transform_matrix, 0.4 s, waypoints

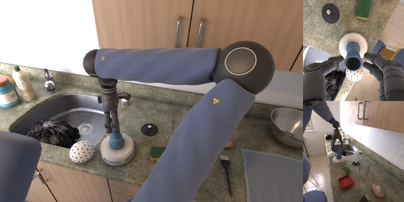R 545 -43 1129, -1 0 -100, -94 -34 1, 57, tips 0 -40 176, 15 39 178, -15 39 178. Camera -21 -344 1748, 77 17 -62, 24 -97 2
matrix: 0.342 -0.940 -0.006 0.545 -0.940 -0.342 -0.001 -0.043 -0.001 0.006 -1.000 1.129; gripper: 0.057; thumb: 0.000 -0.040 0.176; index: 0.015 0.039 0.178; middle: -0.015 0.039 0.178

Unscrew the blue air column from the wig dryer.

matrix: -0.385 -0.923 -0.009 0.544 -0.923 0.385 -0.003 -0.043 0.007 0.007 -1.000 1.129; middle: -0.015 0.038 0.178
